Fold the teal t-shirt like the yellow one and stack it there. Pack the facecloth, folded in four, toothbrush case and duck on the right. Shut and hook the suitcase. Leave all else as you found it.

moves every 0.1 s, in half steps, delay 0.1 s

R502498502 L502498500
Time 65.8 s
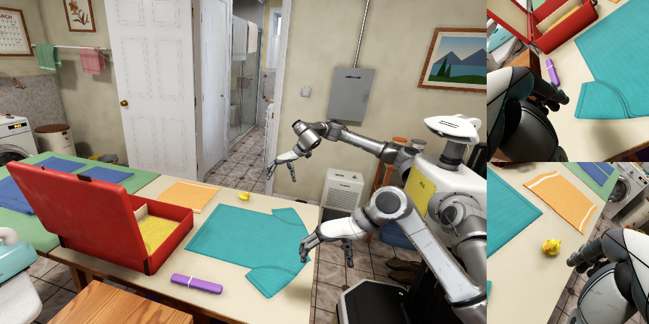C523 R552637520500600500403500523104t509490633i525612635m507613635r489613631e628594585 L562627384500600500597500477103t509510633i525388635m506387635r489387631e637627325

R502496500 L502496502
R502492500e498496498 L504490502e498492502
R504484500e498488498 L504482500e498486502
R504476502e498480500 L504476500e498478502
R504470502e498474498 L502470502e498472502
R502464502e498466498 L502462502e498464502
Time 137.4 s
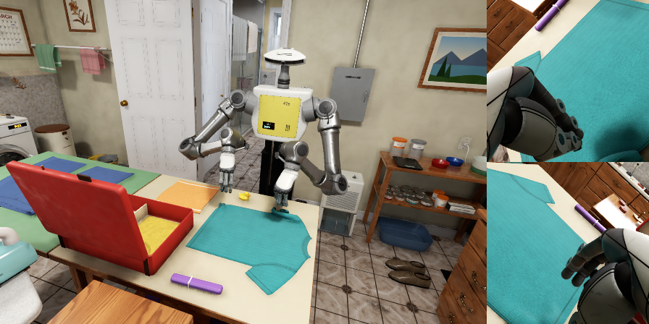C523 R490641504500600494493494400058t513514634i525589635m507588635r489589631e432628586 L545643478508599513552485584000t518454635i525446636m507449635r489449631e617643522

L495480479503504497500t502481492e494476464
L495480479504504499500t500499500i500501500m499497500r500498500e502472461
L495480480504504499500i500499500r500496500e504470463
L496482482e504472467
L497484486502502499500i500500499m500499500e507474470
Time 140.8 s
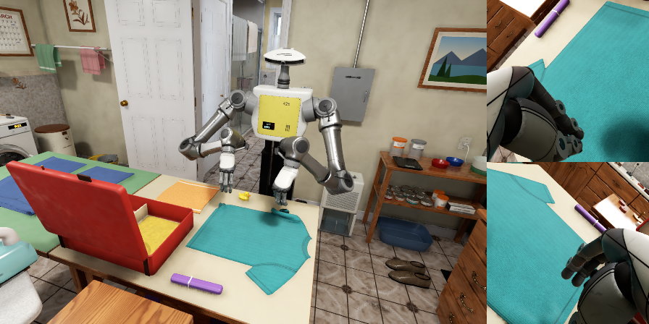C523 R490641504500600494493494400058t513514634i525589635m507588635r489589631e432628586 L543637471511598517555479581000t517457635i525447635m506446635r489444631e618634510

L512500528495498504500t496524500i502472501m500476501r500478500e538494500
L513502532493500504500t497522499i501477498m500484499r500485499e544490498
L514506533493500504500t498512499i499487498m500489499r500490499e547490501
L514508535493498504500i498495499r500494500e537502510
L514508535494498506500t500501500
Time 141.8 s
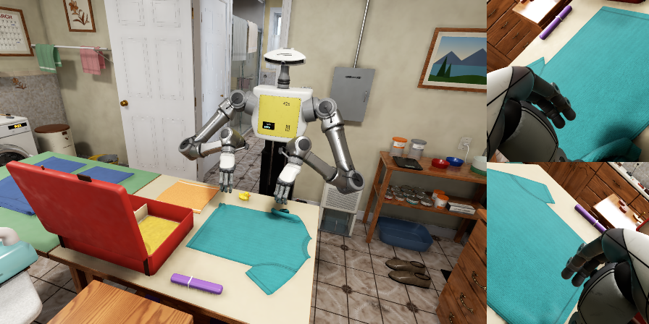C523 R490641504500600494493494400058t513514634i525589635m507588635r489589631e432628586 L549642487503600504553495585047t513481634i525417635m506418635r489417632e635638519

L512524528492498507500
L508524525491498505500e517526549
L507526521493498504500e514524548
L506528517495498504500e516518541
L505532513
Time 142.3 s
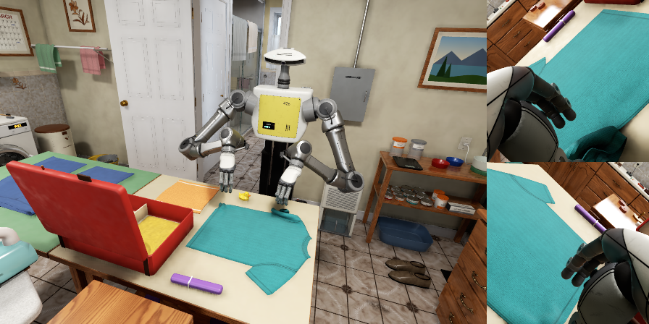C523 R490641504500600494493494400058t513514634i525589635m507588635r489589631e432628586 L551648492498600497552504586047t513481634i525417636m506418635r489417632e640643531

L505536509498500501500
L504536507
L501532504
L501530502
L501528502
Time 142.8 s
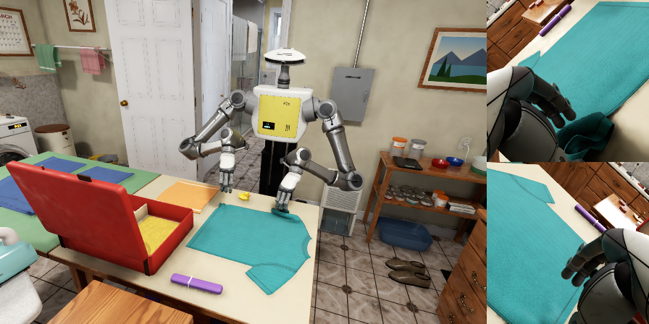C523 R490641504500600494493494400058t513514634i525589635m507588635r489589631e432628586 L551657494498600496551505586047t513481634i525417636m506418635r489417632e644645537

L501526502
L501524502
L501520502
L501518502
hold
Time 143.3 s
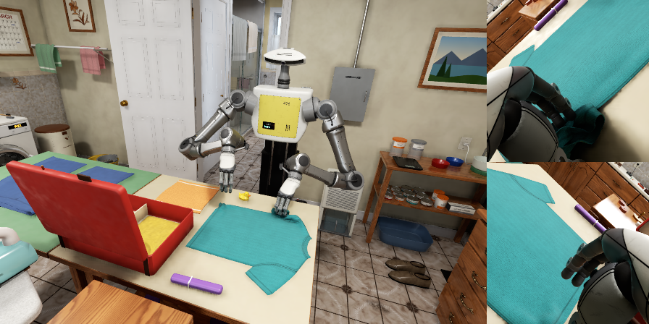C523 R490641504500600494493494400058t513514634i525589635m507588635r489589631e432628586 L551664493497600496551505586047t513481634i525417636m506418635r489417632e645646540

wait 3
Lt500499500i500502499m500501500r500501500
L500500500t501496500i500505500m500504500r500505500
L499500498t501493500i500508500m500508500r500508500
Lt502490500i500510500m500510500r500511500
L499498498t502490500i500511500m500511500r500511500
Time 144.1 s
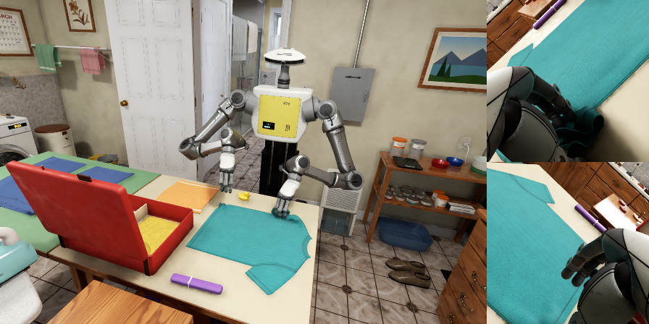C523 R490641504500600494493494400058t513514634i525589635m507588635r489589631e432628586 L551665493497600496551505586033t514475634i525425635m506425635r489425632e645646540

Lt501491500i500505500m500505500r500506500
L498498501t500498500i500505500m500505500r500505500
L498500501t500498500
L499500498t500498500
L499498498
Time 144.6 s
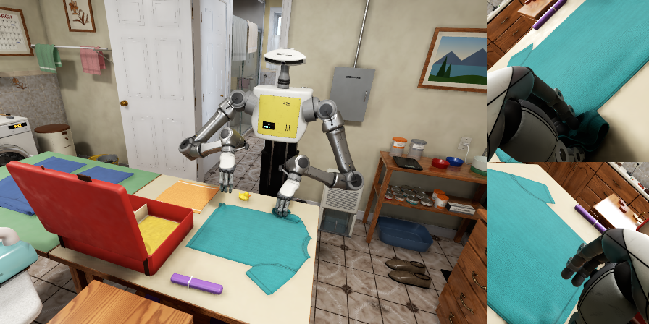C523 R490641504500600494493494400058t513514634i525589635m507588635r489589631e432628586 L551665492497600496551505586018t516468634i525434635m506433635r489433632e644646540

Li499502500m500501500r500503500
L498498501t500495499i499505499m500503500r500506500
Lt500495499
Lt500495499i500504499m500503499r500504500
Lt500498500r500503500
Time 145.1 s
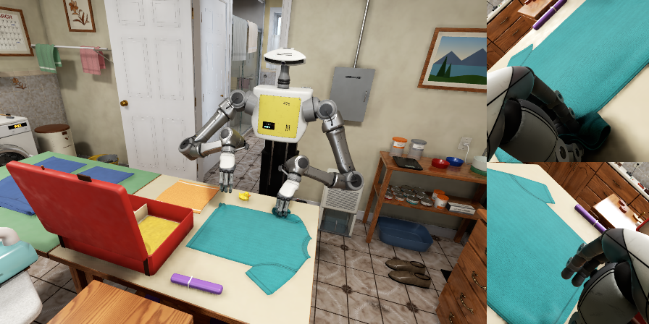C523 R490641504500600494493494400058t513514634i525589635m507588635r489589631e432628586 L550665492497600496551505586009t517462633i524438635m506436635r489439632e644646539

Lt499500500m500501500
Lt499502500i500499500
Li500499501r500502500
Lt500498500i500501500m500501500
Lt500496500i500503500
L500500500t500496499
Lt500496499i500503500m500502500r500501499
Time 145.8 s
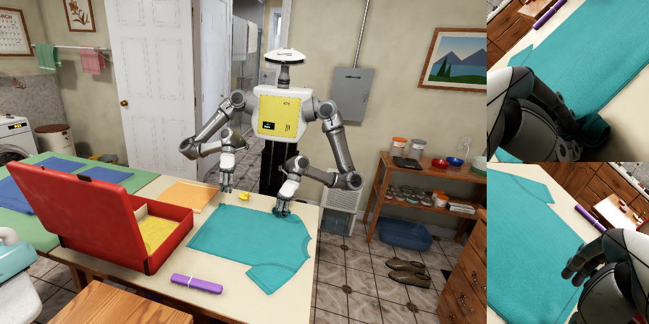C523 R490641504500600494493494400058t513514634i525589635m507588635r489589631e432628586 L550665492497600496551505586004t517460633i524441635m506438635r489442632e644646539

L502498499t500497499r500502499
Lt500498500
Lt500498500m500502500
L500498500i500502499r500501500
Lt500497499r500501500
Lt500497499i500503499m500502499r500502500
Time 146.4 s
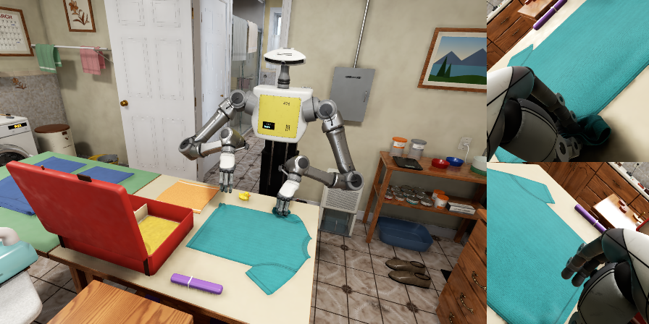C523 R490641504500600494493494400058t513514634i525589635m507588635r489589631e432628586 L550665492497600496551505586000t517457633i525442635m506442635r489446631e644646539

Lt500497499
Lt500498500
hold
Lt500497499
Lt500497499m500501500
L501496502t500497499
L500490500t500497499
L500482500t500497499
L499478498t500497499
L499476498t500497499
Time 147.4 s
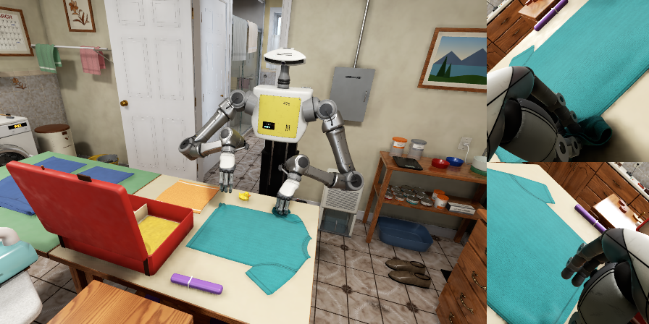C523 R490641504500600494493494400058t513514634i525589635m507588635r489589631e432628586 L550662491497600496551505586000t517457633i525442635m506442635r489446631e643646538

L499474496502500499500t500497499
L498472494504500499500t500497499
L497472492505500496500t500497499e483488463
L497476491508500493500t500497499
L496476489509500495500t500497499
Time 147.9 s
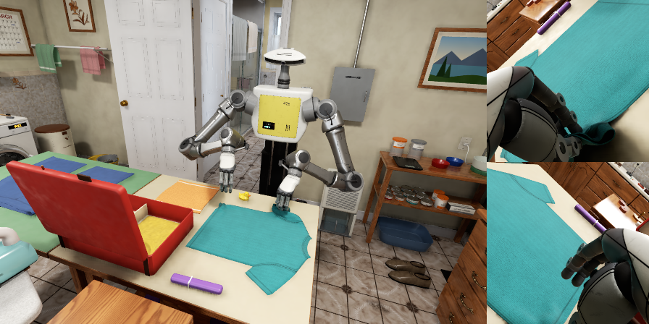C523 R490641504500600494493494400058t513514634i525589635m507588635r489589631e432629585 L550656490499600498551502586000t517458633i525443635m506442635r489446631e640644531

L495478491509500495500t500497499
L496482493507500496500t500497499
L498486494t500497499
Lt500497499
Lt500496499
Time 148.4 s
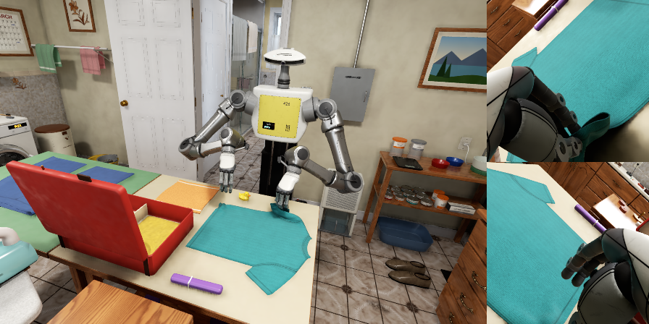C523 R490641503500600494493494400058t513514634i525589635m507588635r489589631e432628585 L549652488503600504551495586000t517458633i525443635m506442635r489446631e636642526

Lt500496499
Lt500496499
L499496498502500499500t500496499
L497492492t500496499
L495486487503500497500t500496499m500501500
L494484483505500496500t500496499i499503500r500501500
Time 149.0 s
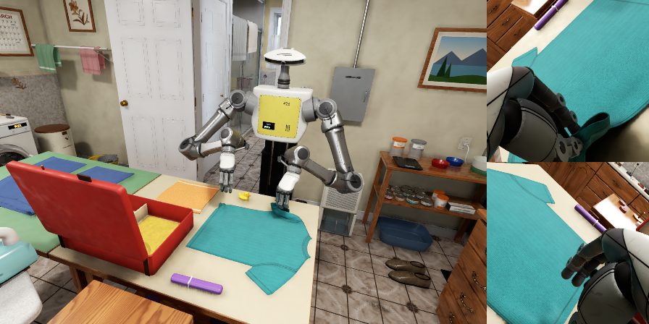C523 R490641504500600494493494400058t513514634i525589635m507588635r489589631e432628585 L548651486504600506551493586000t517458633i525443635m506443634r489446631e635641524

L495482480507500496500t500496499
L494480477507500496500m500501500
L494480477507500496500t500495499i499504499r500501500
L493480475507500496500t500495499m500501500
L494482477507500496500m500501500r500501500
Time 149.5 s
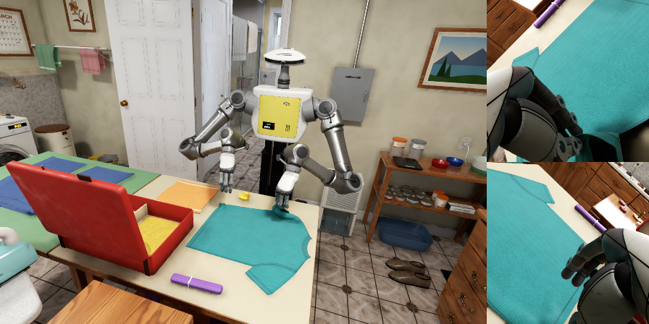C523 R490641504500600494493494400058t513514634i525589635m507588635r489589631e432629585 L547647480508599512551485585000t517458634i524443636m506444635r489448631e630638517

L494480477507500496500t500494498i500505498m500501500e488472464
L495482480505500496500t500494498m500501500e497468461
L497484484506500498500t500496499m500501500e503468465
L499490490504500499500t500496499i499503499e500478477
Lt500496499e500486487
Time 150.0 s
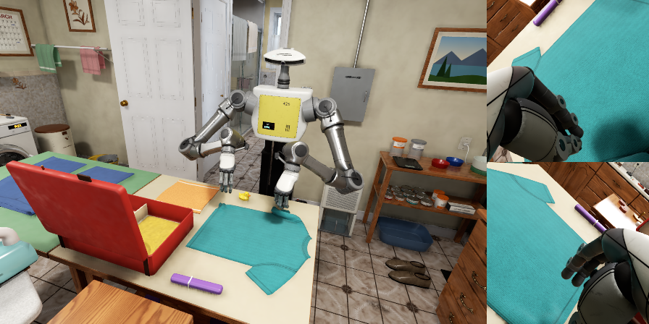C523 R490641503500600494493494400058t513514634i525589635m507588635r489589631e432628586 L546643475511598518551480584000t518456634i525445635m506445635r489448631e628631509

Lt500496499r500497500
Lt500496499i499504499
Lt500496499m500501500
Lt500498499i499503499
Lt500498499
